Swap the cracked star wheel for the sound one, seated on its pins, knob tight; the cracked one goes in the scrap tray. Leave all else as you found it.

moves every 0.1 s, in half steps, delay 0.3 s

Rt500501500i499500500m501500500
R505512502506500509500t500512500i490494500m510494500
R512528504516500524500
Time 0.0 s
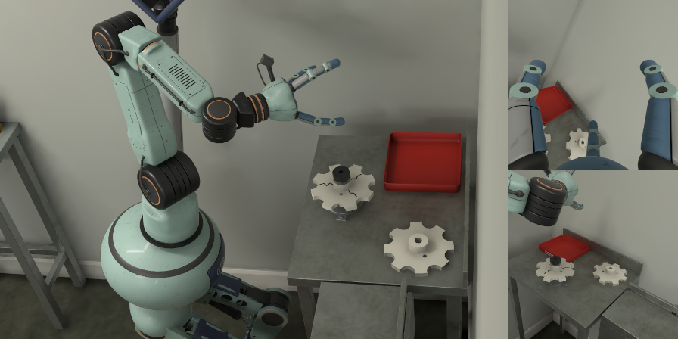C542 R501756594592506538538490408142t500418647i571541647m429541647e387735633

R521552509525502542500t500511499i491495499m509495499
R525572514535504559500t500507499i491495499m509495499
R525580518540508568500t500506500i490495500m510495500
R523580521538512569500t500505500i490494500m510494500
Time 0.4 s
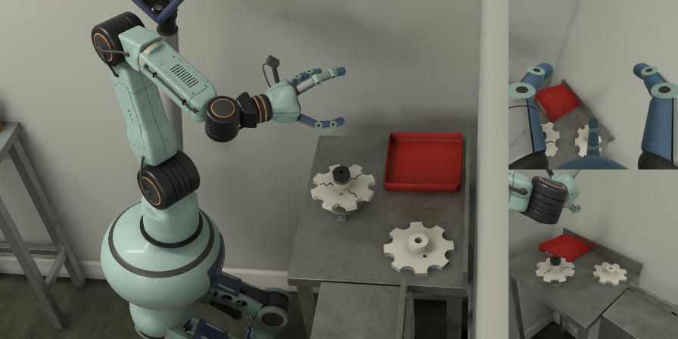C542 R503761595591514539539503408126t500429647i562535647m439535647e387734632

R518574523534516568500t500506500i489494500m511494500
R512566523531520565500t500507500i490494500m510494500
R508562525525522563500t500508500i490494500m510494500
R507560527520524561500t500508500i490494500m510494500
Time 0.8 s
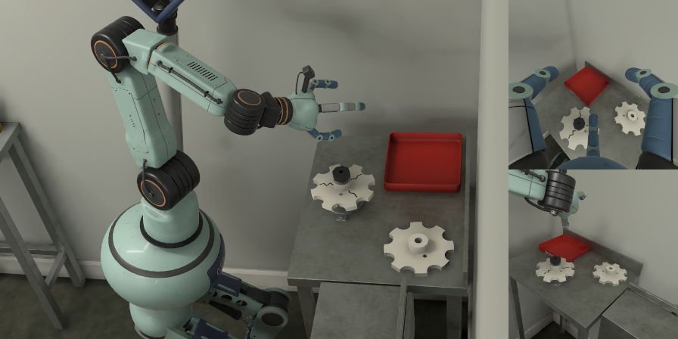C542 R508779599579545542521544413105t500436647i551530647m449530647e389732623

R502554527516528561500t500508500i496497500m504497500
R498550527512530558500t500509500i496497500m504497500
R493546526507532555500t500509500
R490544523503536555500t500503500i494497499m506497499
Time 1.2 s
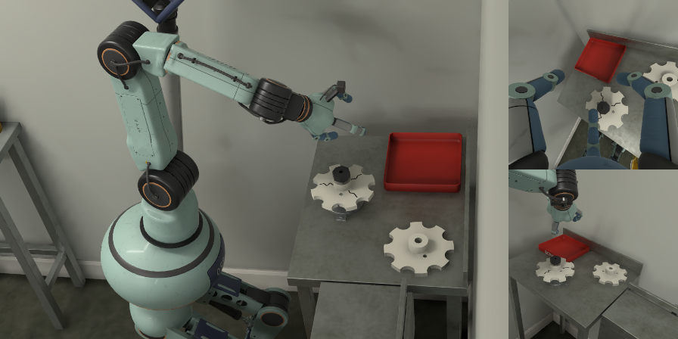C542 R509793605559570540482560422080t500446646i539523647m461523647e394731614

R484540519496540553500t500513498i481489495m519489495
R480536514489542552500t500505499i495497499m505497499
R477530507481544551500t500515497i487492496m513492496
R477524501476550546500t500498501i510506502m490506502
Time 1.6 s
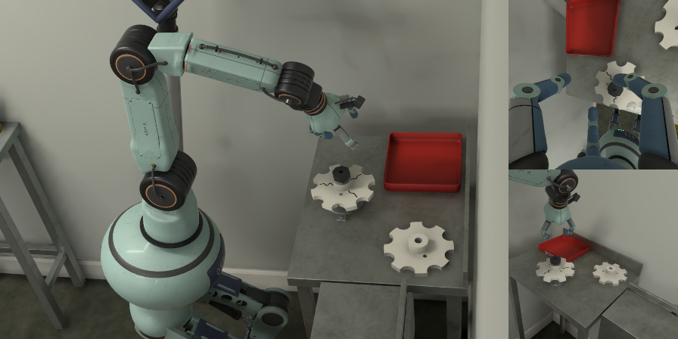C542 R507803610535588532441547435068t500454647i535520646m465520646e401731608

R479516496472546537500i509506502m491506502
R482508492474536526500t500493502
R489502494483524516500m495503501
hold
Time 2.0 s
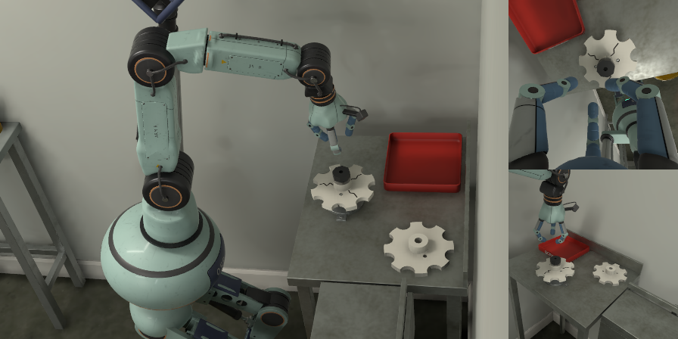C542 R502810610509599511411513457051t500464645i528516645m472516645e410732605

R499500498498502501500
hold
hold
hold
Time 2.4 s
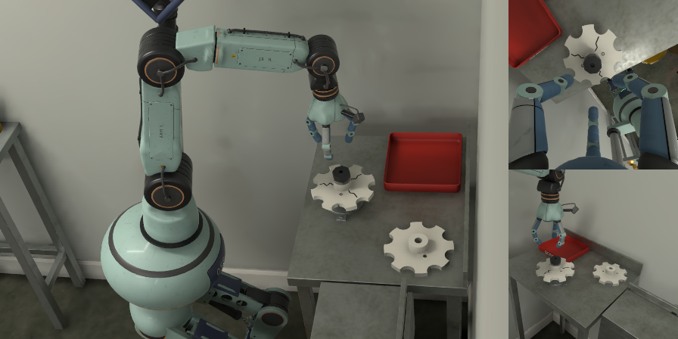C542 R499811609500600500405500469066t500459647i535521646m465521646e414733605

R504518499
R507536495
R512554491
R513564488
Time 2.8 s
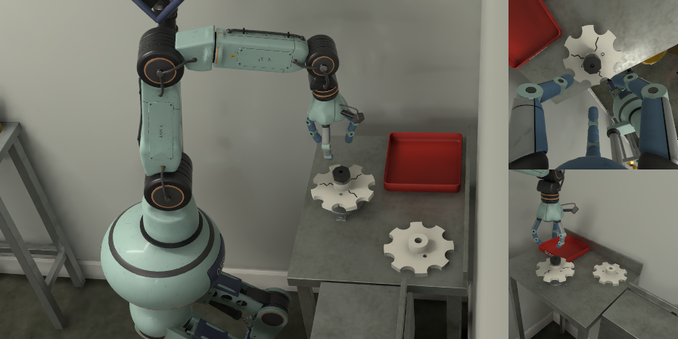C542 R499811609500600500405500469066t500459647i535521646m465521646e414733605

R510564492
R507556495500500500500
R503544497
R501536497
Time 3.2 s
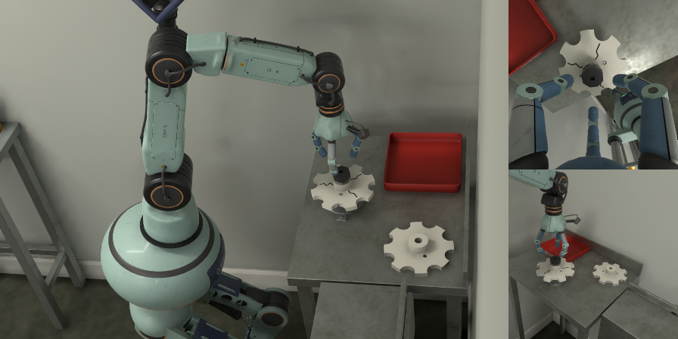C542 R502823607500600500405500469066t500459647i535521646m464521646e419734605

R500520500
hold
hold
hold
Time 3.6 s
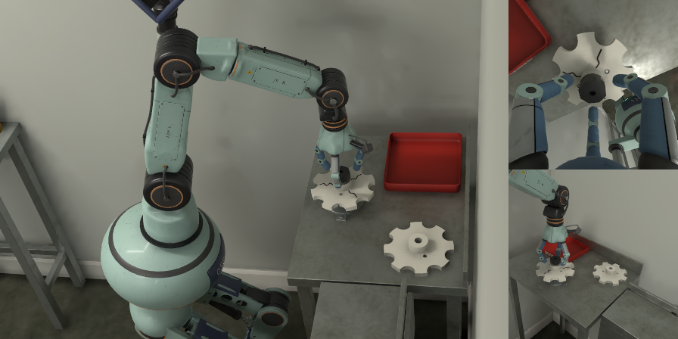C542 R503832606500600500405500469066t500459647i535521646m464521646e423735605

Rt500506500i495497500m505497500
Rt500512500i490494500m510494500
Rt500512500m510494500
Rt500512500i490494500m510494500
Rt500502500i496497500m504498500
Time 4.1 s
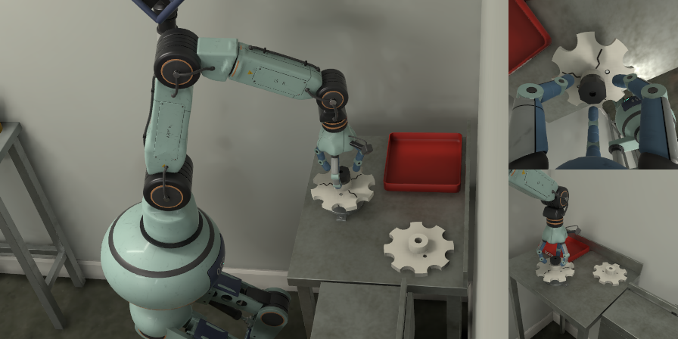C542 R503832607500600500405500469062t500461647i534520646m466520646e423735605

Rt500508497i491495497m509495497
Rt500518492i479488489m520488489
Rt500528485i468481479m531482479
R500500500500492500500t500528485i468481478m530482479
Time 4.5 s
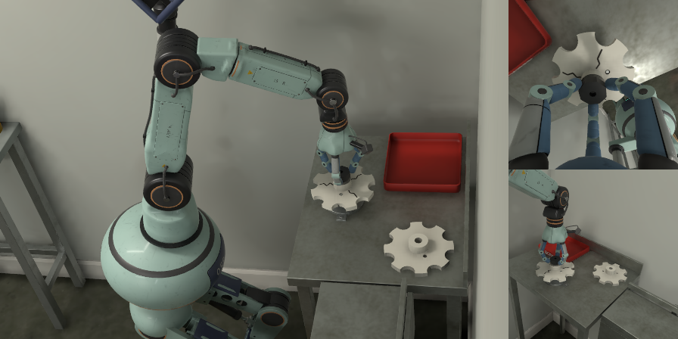C542 R503832607500600500405500469041t500471647i525515647m476514646e423735605

R500498500500454500500i470481479
R498498501500412500500t500527486i471480480
R498498501501392502500i473477481m532485480
R497498503501388502500i474477481
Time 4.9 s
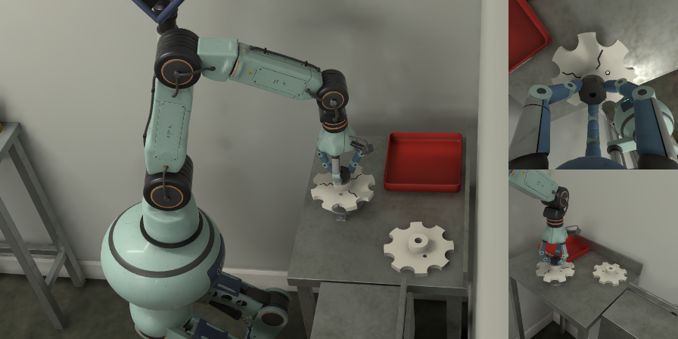C542 R503832606500600500407500463035t500474645i521515645m478512645e423735605

R498498501503386501500
R498498501502388499500
R498498501500388500500i470479479m528482480
R499498503501390502500
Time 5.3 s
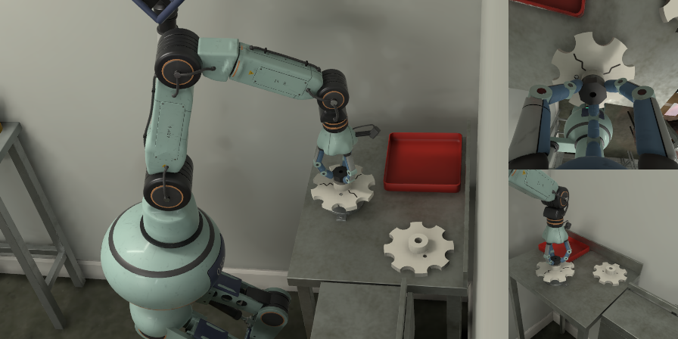C542 R503832606500600500459500409035t500474645i522514645m480513645e423735605

R499498503501390502500
R498498501503390501500
R496498501503390501500
R496498501501388502500
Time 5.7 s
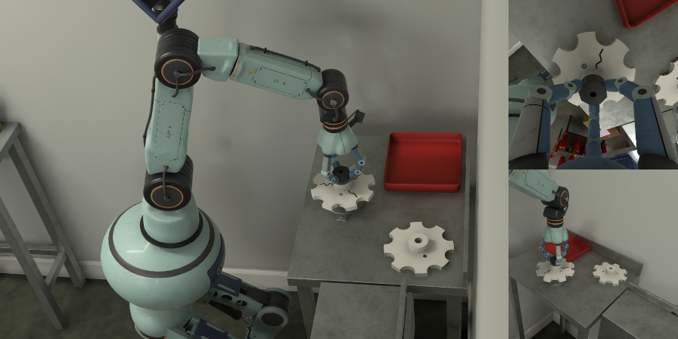C542 R503832606500600500540500408035t500474645i522514645m480513645e423735605

R496498501501390502500m528480481
R496498501501388502500
R496498501501388502500
R496498501501388502500
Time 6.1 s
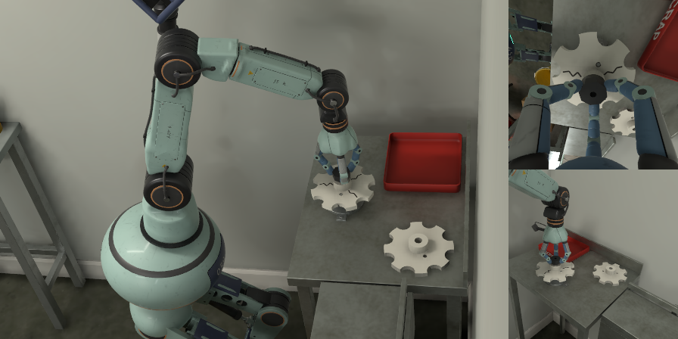C542 R503832606500600500594500467035t500474645i522514645m480513645e423735605

R496498500501390502500
R496498500501390502500
R496498500501388502500
R496498500501390502500
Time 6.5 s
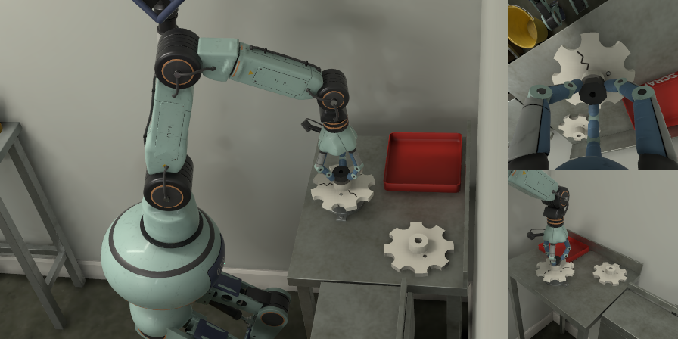C542 R503832607500600500589500547035t500474645i522514645m479513645e423735605

R496498500500388500500
R496498500500388500500
R495498498500390500500i472478479m528480480
R497496497501390502500
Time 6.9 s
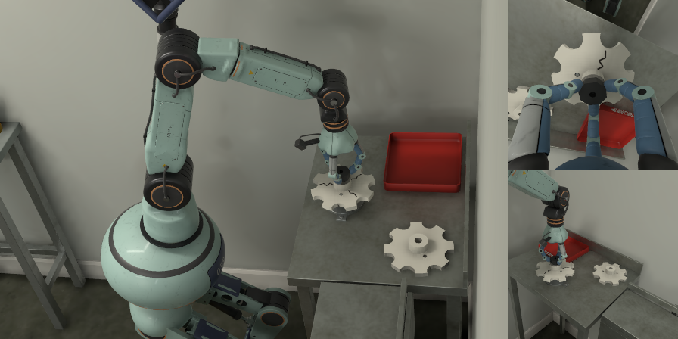C542 R503832607500600500526500597035t500474645i522514645m479513645e423735605

R497496499501390502500
R497496499500390500500
R497494499500390500500
R499494498500396500500
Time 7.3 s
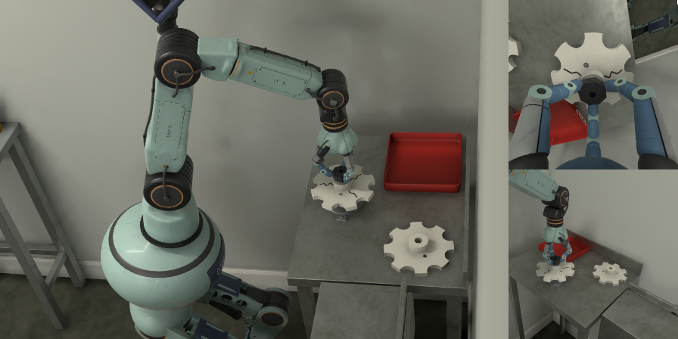C542 R503832607500600501446499584035t500474645i522514645m479512645e423735605

R499494498500436500500
hold
hold
R499494498500500500500
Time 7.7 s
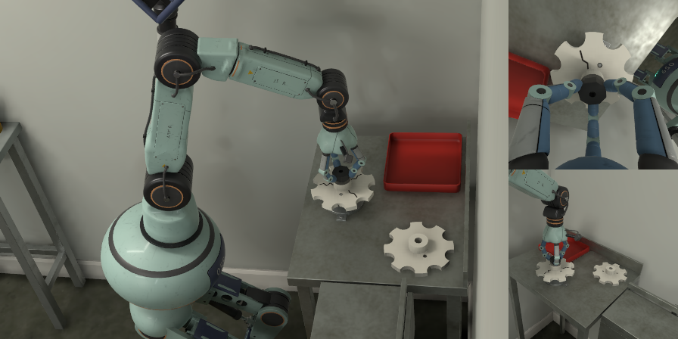C542 R503832607500600500403500524035t500473645i522513645m479512645e423735605

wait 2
R499494498500504500500t500521490i477484486m522485486
R499494498500506500500t500507498i492493497m508494497
Rt500499500i501501500m499500500
Rt500497500i502502500m497501500
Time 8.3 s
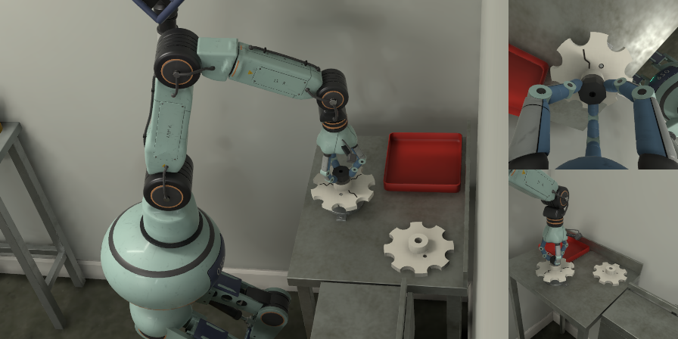C542 R503832607500600500402500520035t500473645i522513645m479512645e423735605

R502496499t500496500i504502500m496502500
R504498499498508501500t500492500i508504500m492505500
R504502499498544501500i508503501m490506501
R502504499500582500500m493504501
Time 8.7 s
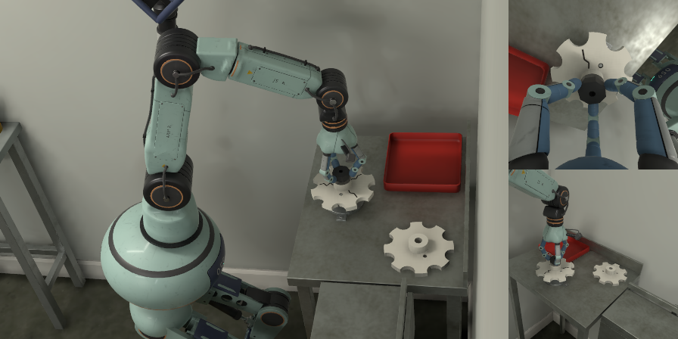C542 R503831607500600500403500522040t500471646i523515646m477513646e423735605

R500502500499602498500m497502501
R498502501498608501500
R498502501500610500500
R500502500500610500500t500500501
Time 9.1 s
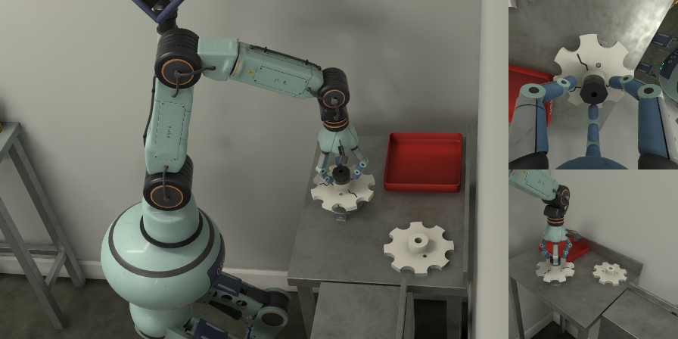C542 R503831606500600500414500552057t500463646i531518646m468518646e423735605

R500502500498612501500
R500500500498610501500
R500500500499612498500
R500500500499610498500
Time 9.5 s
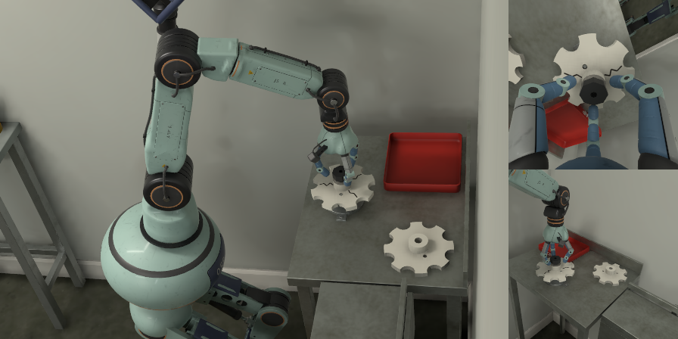C542 R503832606500600500479500598058t500463646i532518646m468519647e423735605

R500500500498610501500
R500500500498612501500
R500500500500612500500
R500500500499610498500
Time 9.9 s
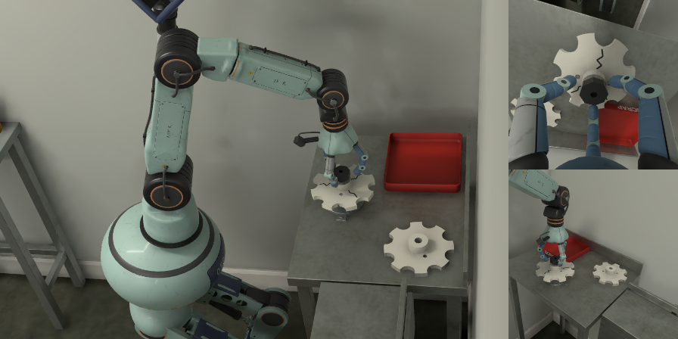C542 R503832606500600500557500582058t500463647i532518646m468519647e423735605

R500500500499610498500
R500500500500612500500
R500500500500612500500
R500500500498610501500
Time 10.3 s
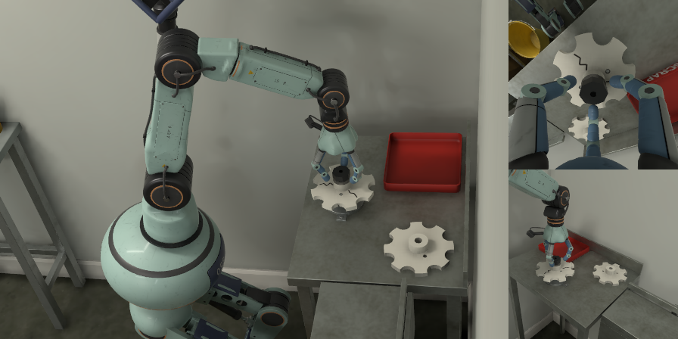C542 R503832606500600500599500514058t500463647i532518646m468519647e423735605

R500500500498610501500
R500500500499612498500
R500500500499612498500
R500500500500610500500
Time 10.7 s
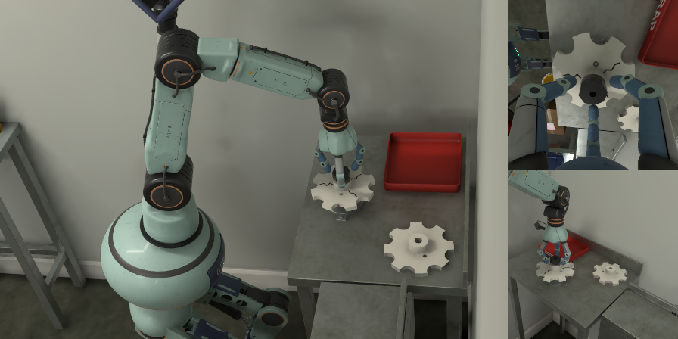C542 R503832606500600500577500436058t500463647i532518646m468519647e424735605

R500500500500610500500
R500500500498602501500
R500500500498564501500
R500500500499524498500
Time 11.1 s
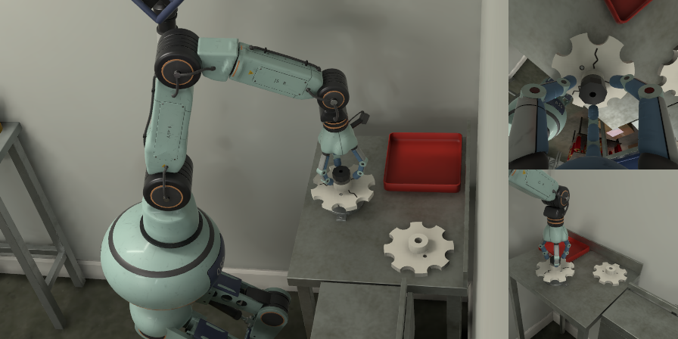C542 R503832606500600500505500400058t500463647i532518646m468519647e424735605

hold
R500500500500500500500
Rt500507500i495497500m505497500
R500500500t500513500i490494500m511494500
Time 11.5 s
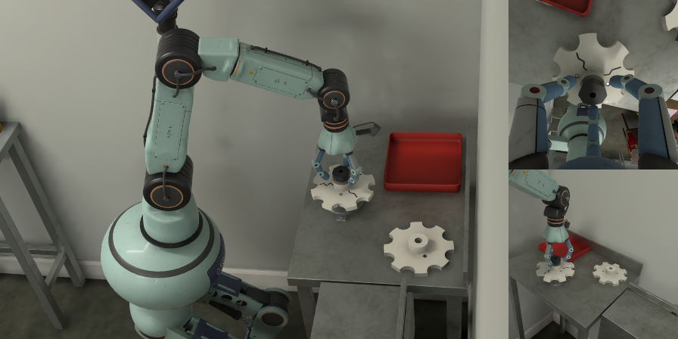C542 R503832606500600500457500410058t500463647i532518646m468519647e423735605

Rt500513500i490494500m511494500
Rt500506500i491495500m509494500
Rt500500499i495498500m501499499
Rt500508497i493496497m508494496
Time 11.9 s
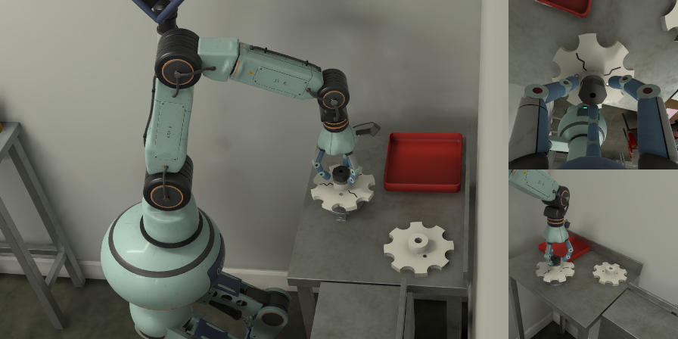C542 R503832606500600500457500410048t500469647i528516647m471517647e423735605

Rt500519492i481489490m521488489
Rt500525489i475486485m528484485
R500500500500492500500t500520492i480488489m523486489
R500498500500454500500m521486489
R500498500500414500500
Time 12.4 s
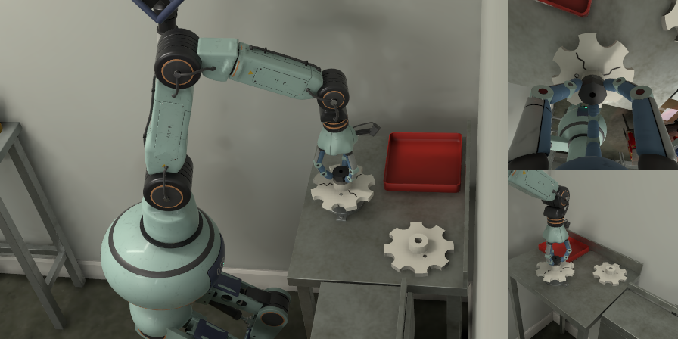C542 R503832606500600500457500410037t500473647i522512647m476514647e423735605

R500498500500392500500t500519492i481488490
R499498498501388502500i480487489
R499498498501390502500t500522490i478485487m524484486
R499498498503388501500t500524489i475484485m527483484
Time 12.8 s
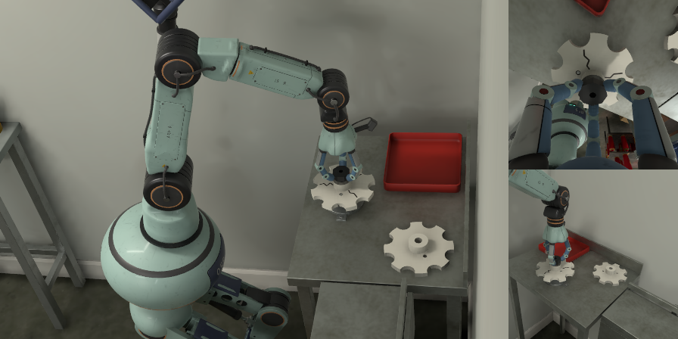C542 R503832606500600500488500401036t500474647i521513646m477514646e423735605

R499498498502388499500t500525488i474483484m528483483
R499498498500388500500
R499498498500390500500
R499498498501388502500
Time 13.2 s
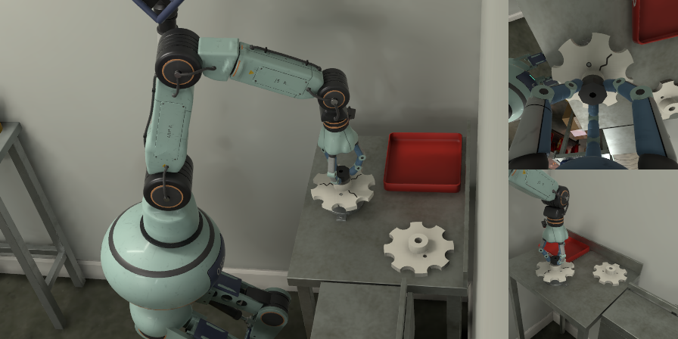C542 R503832606500600500565500424035t500474647i521513646m477514646e424735605

R499498498501390502500m526482484
R499498498500388500500
R499498498502390499500
R501498497501390502500
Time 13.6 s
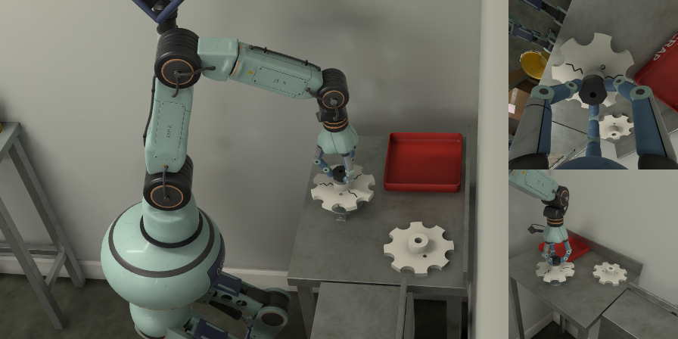C542 R503832607500600500600500496035t500474647i522513646m478514646e423735605

R501498497501390502500
R501498497500390500500
R501498497500388500500
R501498497500388500500
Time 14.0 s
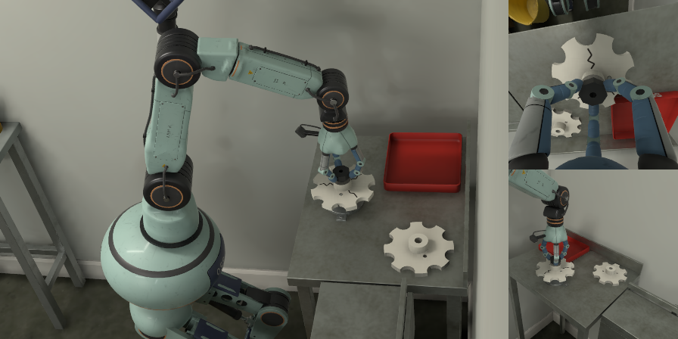C542 R503832607500600500570500571035t500474647i522513646m478514646e423735605

R501498497501390502500
R501496497501390502500
R501496497502388499500t500524489i475482484m526481484
R501496497502390499500
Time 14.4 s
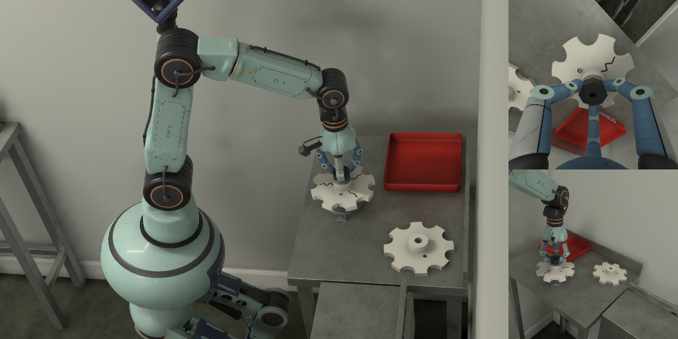C542 R503832607500600500495500600035t500475647i521513646m478514646e423735605

R502494499500388500500
R502494499500396500500
R502494499500434500500
R502494499500476500500
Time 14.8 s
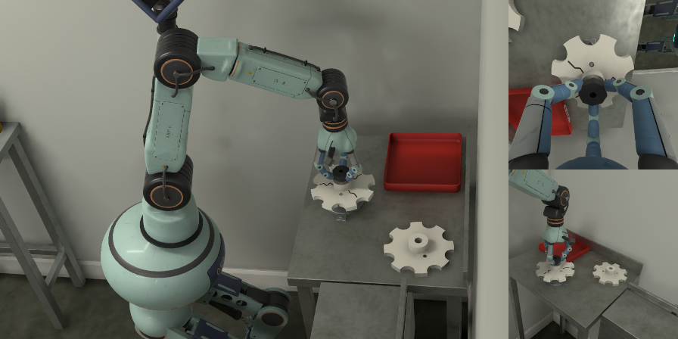C542 R503832606500600500423500564035t500475647i521513646m477514646e423735605

hold
hold
R502494499500504500500t500518492i481486489m520486489
R502494499500508500500t500506498i493495497m507495497
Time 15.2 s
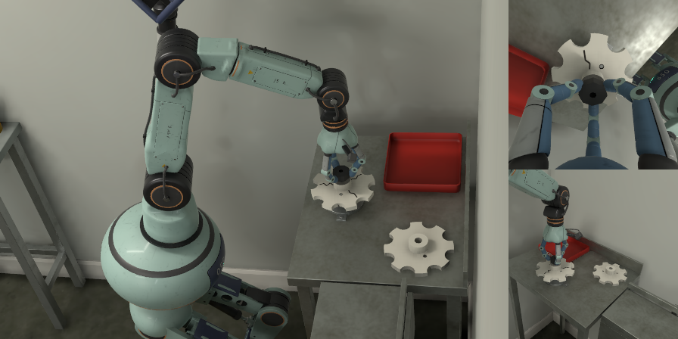C542 R503832606500600500402500520035t500475647i521513646m477514646e423735605

Rt500499500i501501500m499500500
Rt500497500i502502500m497501500
R500496500t500495500i504502500m496501500
R498498501500508500500t500489499i510505499m491504499
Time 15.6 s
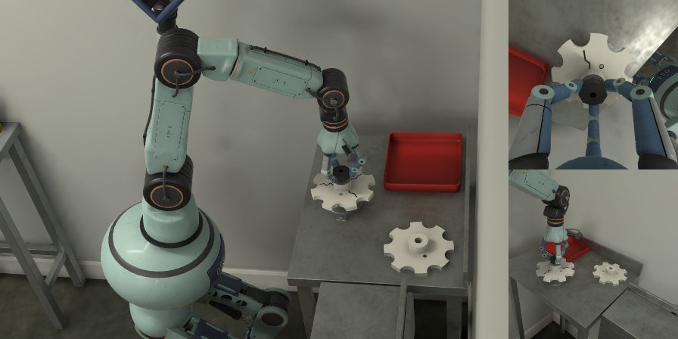C542 R503832606500600500402500522036t500474647i522513646m477515646e423735605

R498502501500544500500t500491500i509504500
R500502500500582500500i506503500m495502500
R500502500498602501500t500499500
R500502500498608501500
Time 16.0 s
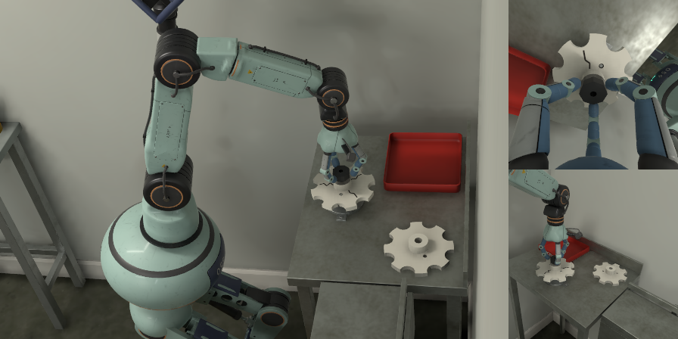C542 R503831606500600500403500525047t500468647i526516647m472517647e423735605

R500502500498610501500
R500502500499610498500m501500500
R500502500499610498500
R498500501500612500500
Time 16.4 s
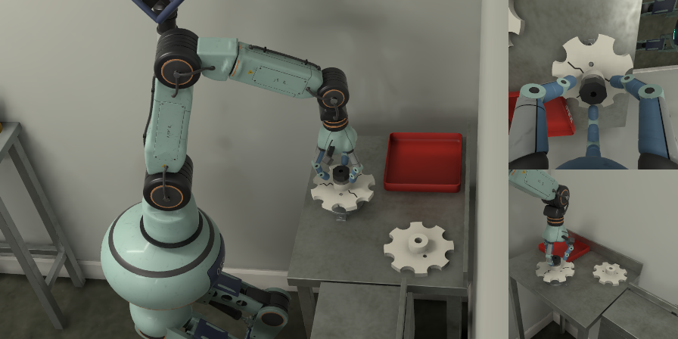C542 R503831606500600500441500581058t500463647i532519647m467519647e423735605

R500500500498612501500
R500500500498610501500
R500500500500610500500
R500500500500610500500
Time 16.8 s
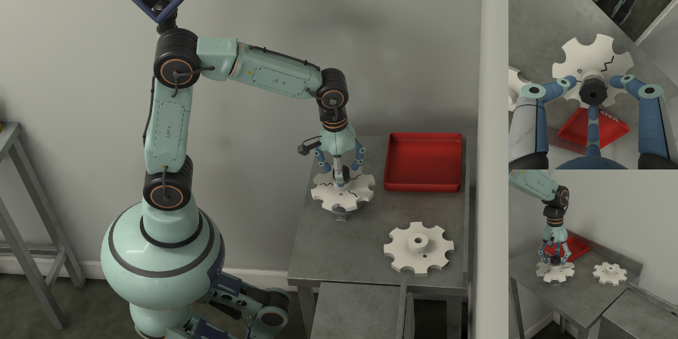C542 R503832606500600500520500598058t500463646i532519647m468519647e423735605

R500500500500612500500
R500500500497612499500
R500500500497610499500
R500500500500610500500
